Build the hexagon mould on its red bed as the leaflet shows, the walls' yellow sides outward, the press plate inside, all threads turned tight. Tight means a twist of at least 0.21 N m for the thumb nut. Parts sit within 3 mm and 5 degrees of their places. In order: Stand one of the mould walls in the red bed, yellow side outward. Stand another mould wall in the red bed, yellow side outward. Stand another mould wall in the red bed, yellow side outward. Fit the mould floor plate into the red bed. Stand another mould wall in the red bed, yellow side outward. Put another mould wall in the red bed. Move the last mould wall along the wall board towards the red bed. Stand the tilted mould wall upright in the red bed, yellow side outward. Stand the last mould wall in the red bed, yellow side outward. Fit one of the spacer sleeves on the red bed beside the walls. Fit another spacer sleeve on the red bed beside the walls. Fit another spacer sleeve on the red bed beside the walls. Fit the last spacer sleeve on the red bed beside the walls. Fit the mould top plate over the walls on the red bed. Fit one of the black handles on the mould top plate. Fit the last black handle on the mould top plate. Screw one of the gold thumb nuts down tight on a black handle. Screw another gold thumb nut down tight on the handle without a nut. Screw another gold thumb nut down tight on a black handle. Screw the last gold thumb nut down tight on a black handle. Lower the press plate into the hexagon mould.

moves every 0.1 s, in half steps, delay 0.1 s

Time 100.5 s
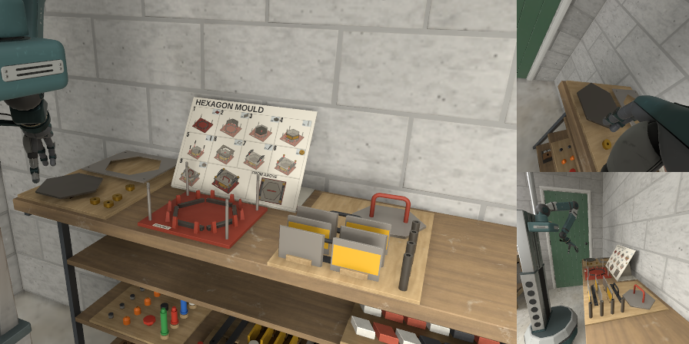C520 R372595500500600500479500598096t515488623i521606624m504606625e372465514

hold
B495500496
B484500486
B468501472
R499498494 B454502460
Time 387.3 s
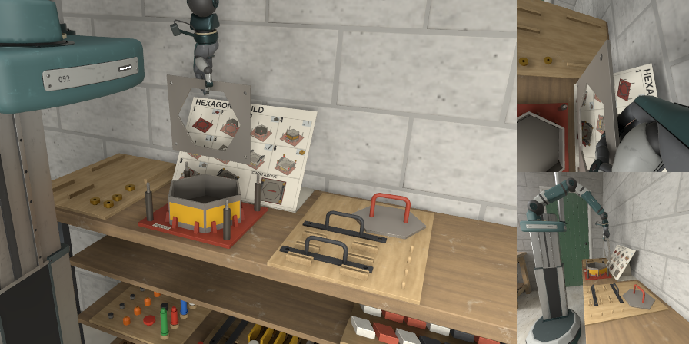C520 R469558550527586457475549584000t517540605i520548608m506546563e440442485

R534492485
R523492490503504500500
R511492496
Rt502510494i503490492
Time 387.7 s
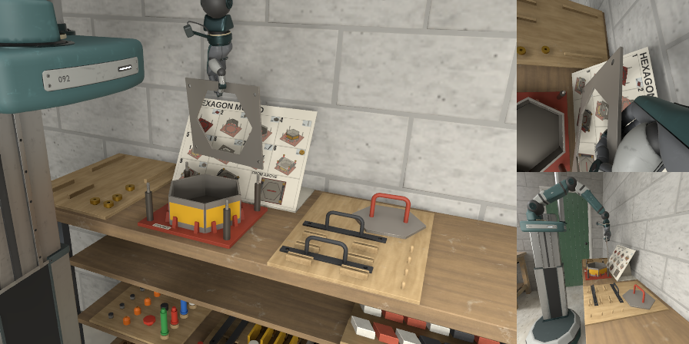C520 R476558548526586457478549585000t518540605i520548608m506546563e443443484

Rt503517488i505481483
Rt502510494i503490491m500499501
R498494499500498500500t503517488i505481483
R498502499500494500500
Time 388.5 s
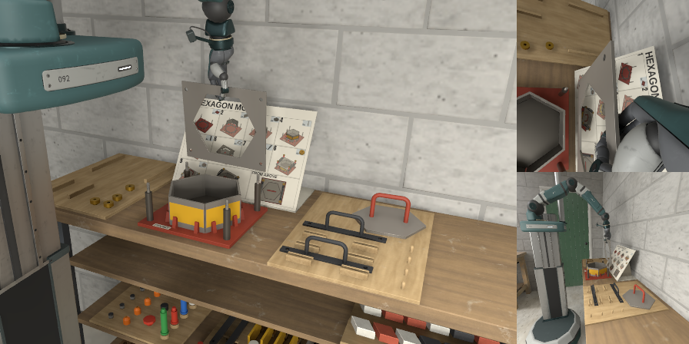C520 R476562547530586458472550582000t517540605i520549608m507545563e444445486

R490508483501492498500
R487502478
R486498479
R488500486
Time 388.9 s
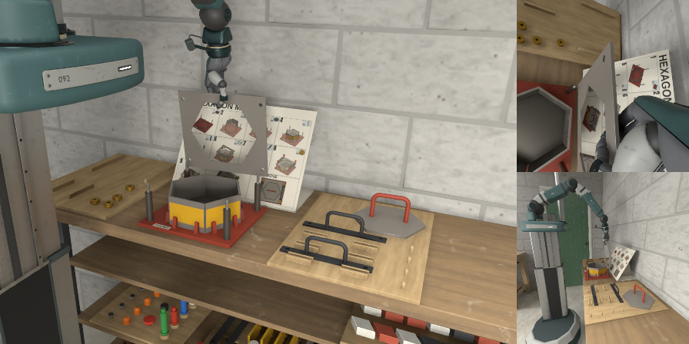C520 R475565543533585459468551580000t517540605i520549608m507546563e444444485

R492506491
R493508492502502501500
R493506492502504501500
R491502488504510501500
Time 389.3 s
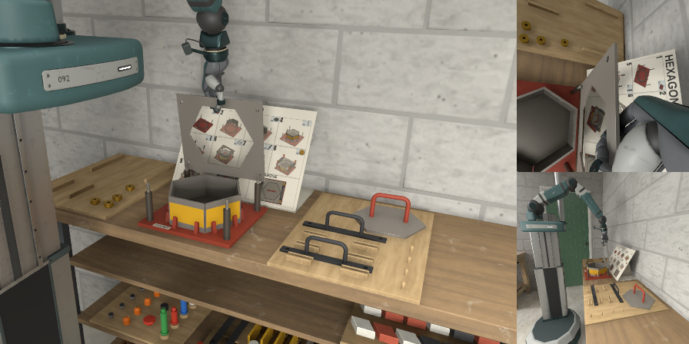C520 R474568541533585459469550581000t517540605i520549608m507546563e444444485

R489500482506518502500
R486502472508528503500m499500500
R484506468509534504500t502510494i502490492
R484508465509536504500m500499501
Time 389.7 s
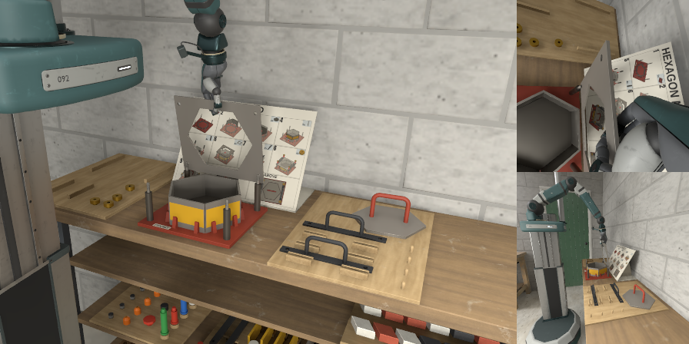C520 R472569537525587458481547586000t517540605i520548608m507545563e443441483

R484514465506536505500m500499502
R484514465505536506500t502512493i502489490
R484514468506536505500t503513492i503487489
R484512468508536506500t502514491i503485488
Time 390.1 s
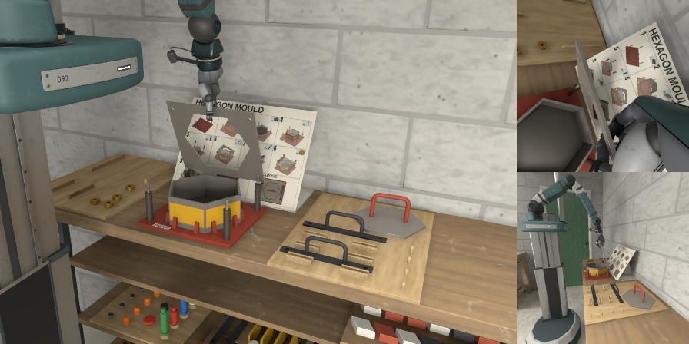C520 R468572530511590458502542591000t517540605i520549607m506544565e444439481

R484512465508536506500t503513492i503487489m500500499
R482518461509534504500t502509495i502491493m500501498
R481524458509532504500t502507496i502492494
R480526457509528504500t502510494i502490492
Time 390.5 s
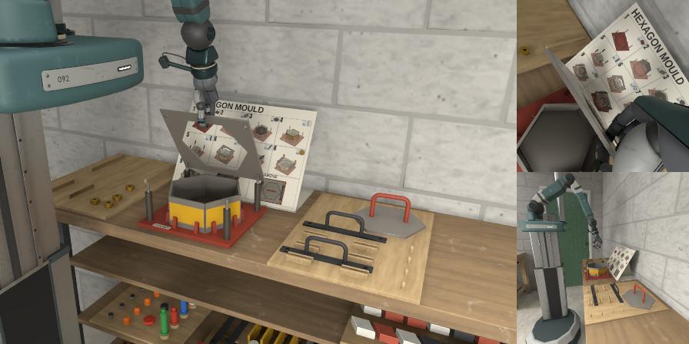C520 R464576523498593462523537590000t517540605i520549608m506545563e444438480

R482524461509526504500t502513492i503487489
R486518469508520503500t503515491i504485488
R489512479506512502500t503516489i504483486
R491504488503506500500t503514490i504485487m500500499
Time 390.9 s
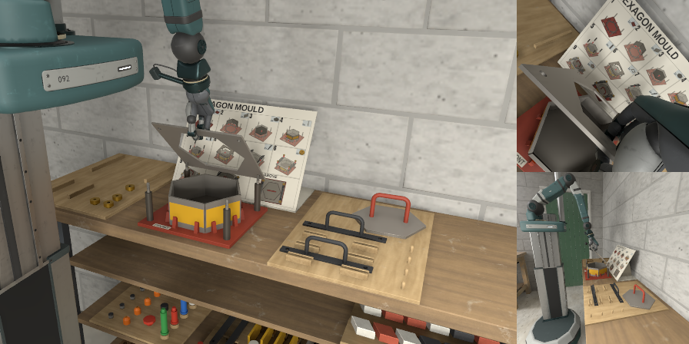C520 R461581516490594468537533587000t517541605i519549608m506545563e446439480

Rt502509493i503489491m500501497
R498494499500500500500t502505496i502493494
Rt501502497i501497496m500501498
R498498499t501497500i501501499m500501498
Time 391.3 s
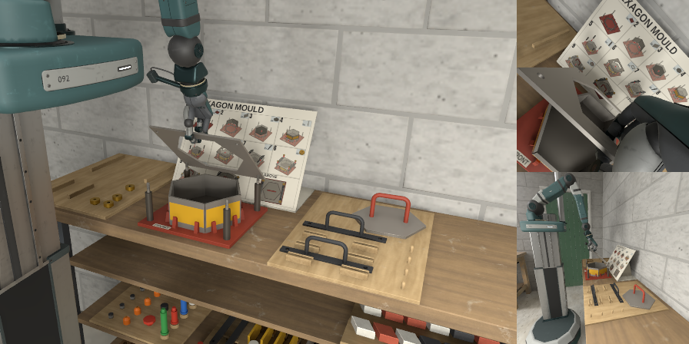C520 R460582515489594469538533586000t517540604i519550607m506546560e446439480

R498508493503500500500t500496501i500502500m500499502
R492518487505500496500m500498504
R490530480508500496500t500501500i500497498m500498506
R488540476508500496500t501507497i501492495m500499505
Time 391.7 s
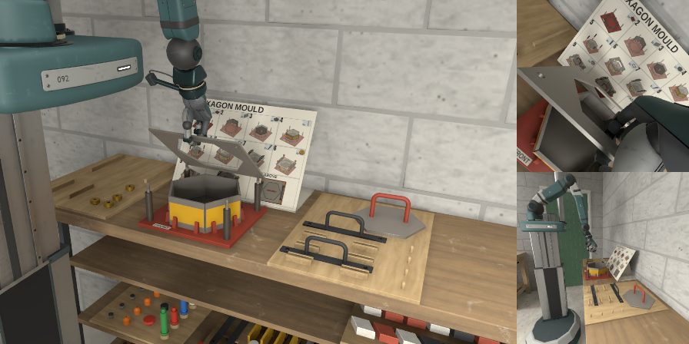C520 R460585513490595471539531587000t517537605i519553608m506545562e446442482

R489544474508500496500t502510495i503489492m500500502
R490542477508500496500t501508496i502491493m500500499
R492536481508500496500t501507497i502492495m500501498
R492532484507500498500
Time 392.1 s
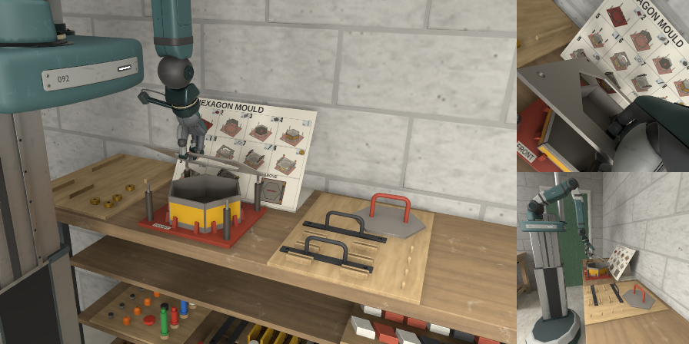C520 R458594509493597476540525588000t518539604i520550607m506544565e449450486

R494528485504500498500m500500499
R494524488503500500500m500500499
R494522488503500500500
R496522489
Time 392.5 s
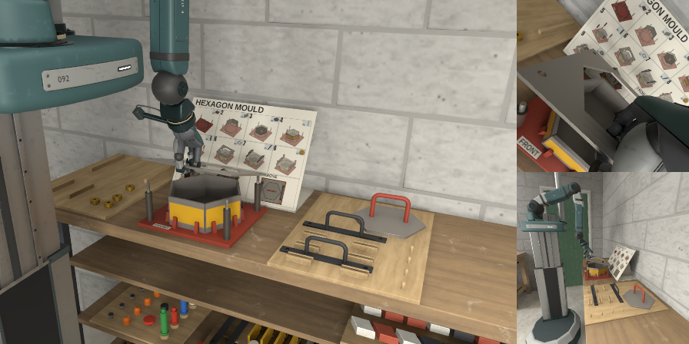C520 R457601506494598479540522589000t518540605i519550607m507545563e450455488

R496526492501500498500
R498528496
R498528499t501507496
R498526499
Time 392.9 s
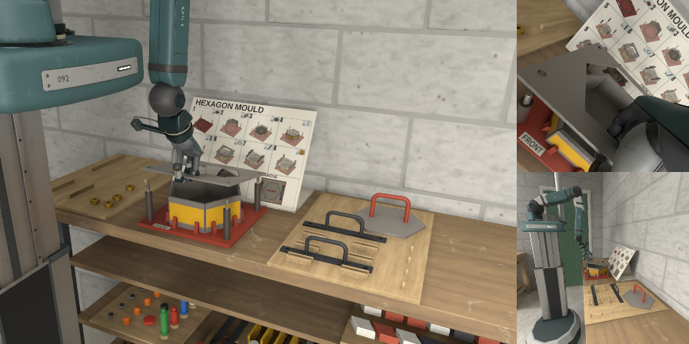C520 R456607505496598480540520589000t518539605i519549608m507546561e452462490

R498524499
R497524498
R494522498
R492520497
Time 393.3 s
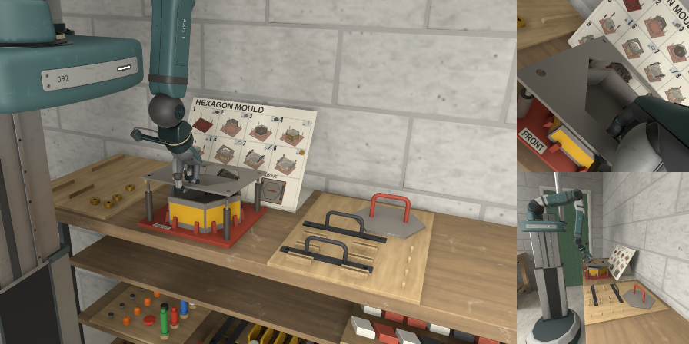C520 R457612504497598482540518590000t518538606i519548608m507546560e453467492

Rt500507495i501497496
Rt500505495i501499497m500499504
R493500500t500505495i501499498m500499506
Rt500508493i501496497
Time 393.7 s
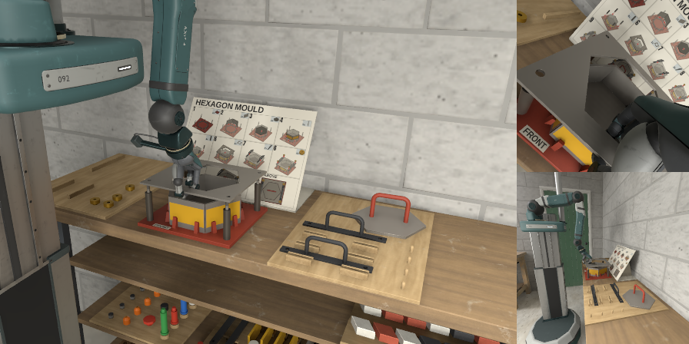C520 R457614504497598481540518590000t518536609i520548606m507545560e453469492

Rt501510492i501495496m500499504
Rt500509493i499496497
R494494501t500508494i499498499m500500504
R497486500
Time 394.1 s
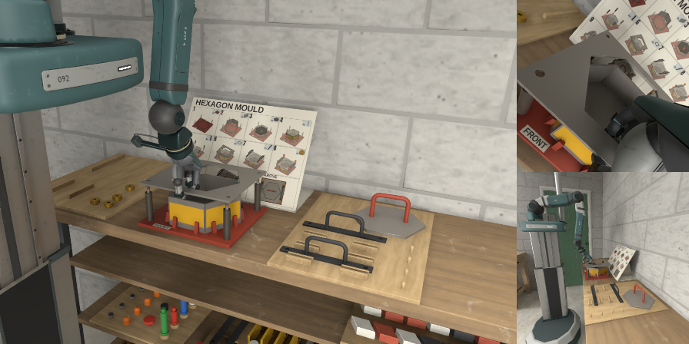C520 R457614504497598481540519590000t518536609i522547606m507545560e453469492

R499478502
R500476500t500507494m500499504
R500480500m500499504
R497490498t501508494i501497498
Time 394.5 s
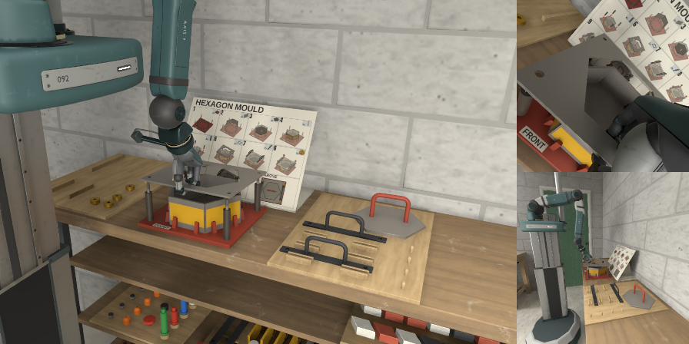C520 R457610504496598481540519589000t518536608i520548606m507545562e453465491

R494496495
R492498494
R492500494t501507494
R491500498t500507494
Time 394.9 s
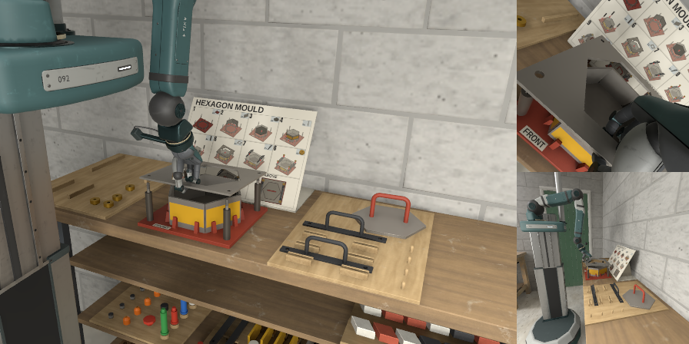C520 R456610503496598480540519589000t518537608i521548606m507545563e453465491

R492502501
R492502504
R494504505t501509494i501491495
R496510502499500502500m500500499
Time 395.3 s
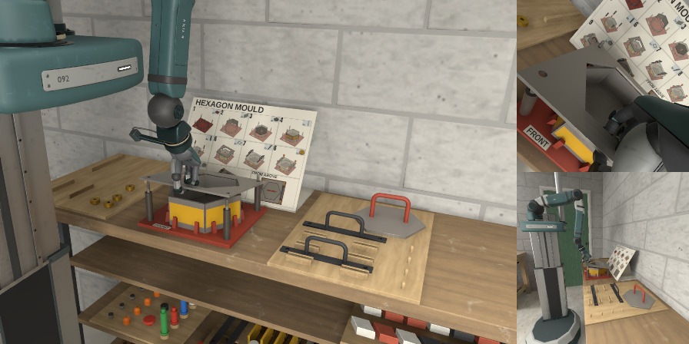C520 R455611503495598480540520589000t518537607i521548606m507544565e452466491

R500516500m500501499
R501516498i502492494
R501512498m500500499
R500508500
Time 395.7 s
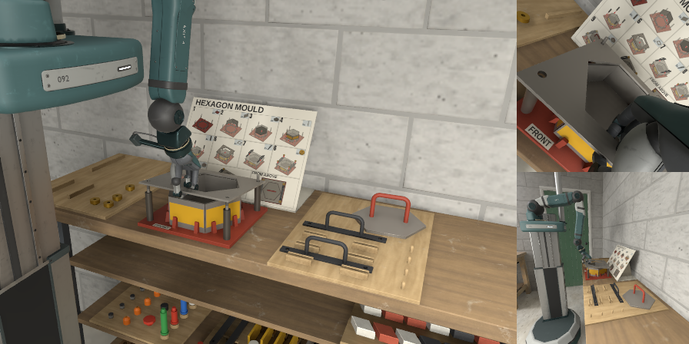C520 R455614503495598480540520589000t518536608i520547607m507545563e453469492

Rt501511493
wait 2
R500496503t501510494i502494495m500500501
R501496506t500504497i500503498m499500503
R502496507t500495499i498515501m499499506
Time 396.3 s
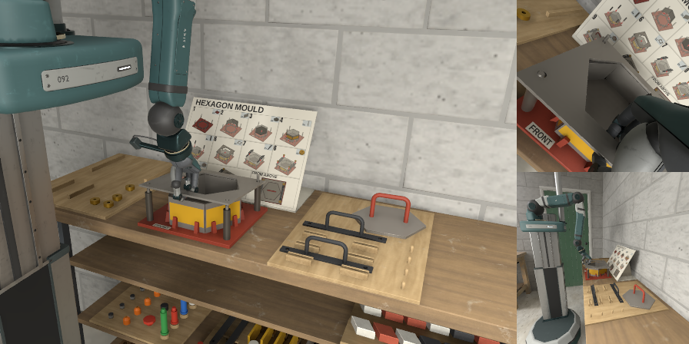C520 R455615503495598480540520589000t518536608i520547607m507545562e453470492

R503496510t499492498i497519501m500499507
R504496511t499491498i497518502m500499506
R502496507t499493499i499509501m500500505
R502496504t500496498m500500505
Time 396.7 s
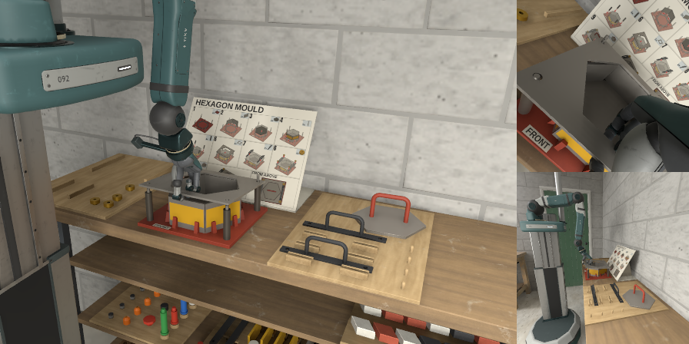C520 R456615505495598480540520589014t517526608i517566608m506544569e453470492

R501496506t500498498m500500506
R502496507t499500497m500501507
R502498507t499502497m499501507
R502502507t499504496m499501508
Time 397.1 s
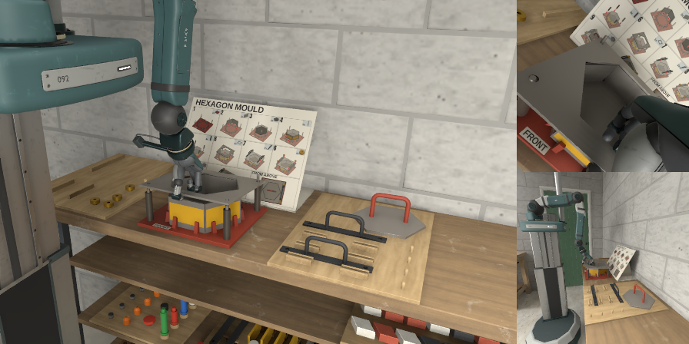C520 R457615506495598480540520589020t518521608i517568608m507543572e453470492

R501508506t499505496
R499514504t499506495
R499516504t499507495m500500504
R500514503t499506496m500500503
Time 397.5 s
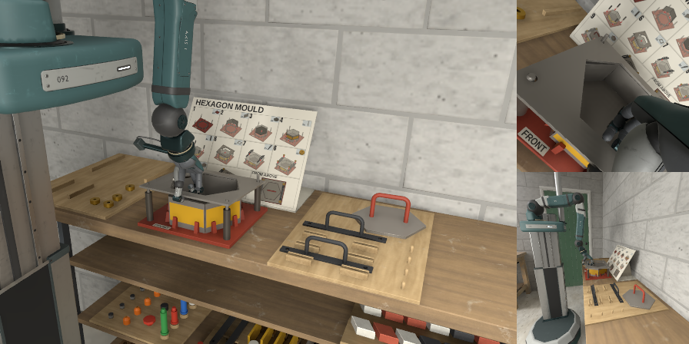C520 R457618506495598480540520589018t517523606i517568608m506544578e453473493

R499512502t499506496
Rt499506497m500498501
Rm501498500
Rm501498499
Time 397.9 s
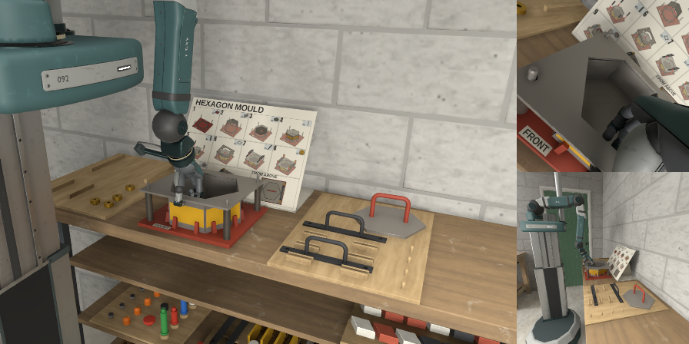C520 R457620506495598480540520589016t517526605i517568608m506545579e453475493

Rt499505498m501498498
Rt498500499i499504499m500499499
R500498497t496491504i498513504m500499498
R499496494t496489505
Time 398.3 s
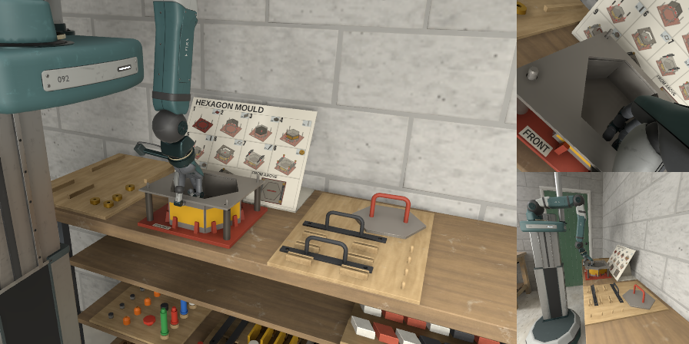C520 R457620506495598480540520589016t516526605i517570608m506544578e453475493

R499496492t497488505m500499497
R496496492t498488503
R496498492m500499497
R496500489t501497501
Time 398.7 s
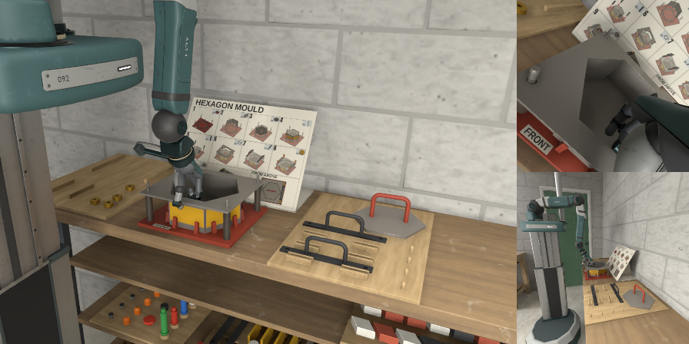C520 R456619505495598480540520589037t513511611i515581612m506543575e453474493

R496496489t502502500
R496490489t502504499
R498476493
R498462496m500501501
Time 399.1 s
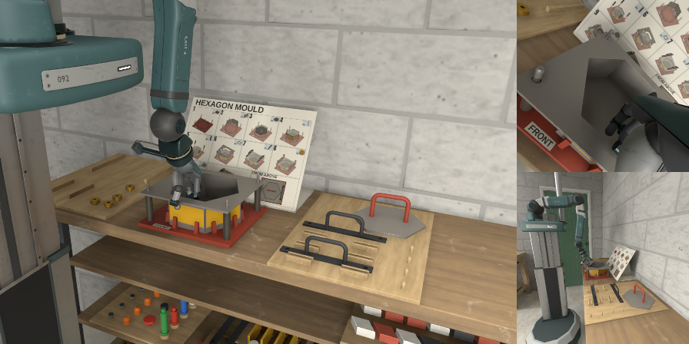C520 R456618504495598479540521589035t515512611i515581612m506543573e453472493

R500452500
R500448500
R501436498
R501422498
